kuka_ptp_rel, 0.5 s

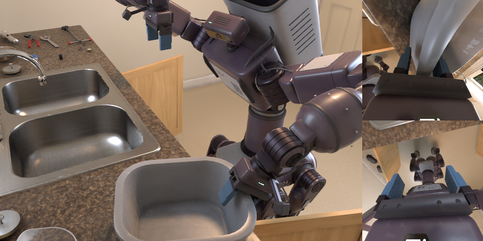R joints 152 57 -71 110 -53 100 -87, 530 -18 282, 0 0 -100, 0 -100 0, 94. L joints 94 133 -76 114 124 -41 67, 590 548 83, 52 -18 -84, 79 -28 55, 49. Torso joints 92. Camera 963 1016 671, -38 -76 -53, -90 44 0

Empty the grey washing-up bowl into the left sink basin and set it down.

R: PTP_REL {A1 0.01, A2 0.05, A3 0.03, A4 0.08, A5 0.03, A6 -0.02, A7 0.04}
L: PTP_REL {A1 0.84, A2 1.91, A3 0.59, A4 0.23, A5 1.40, A6 -1.91, A7 -1.08}
L: GRIP(64.2)
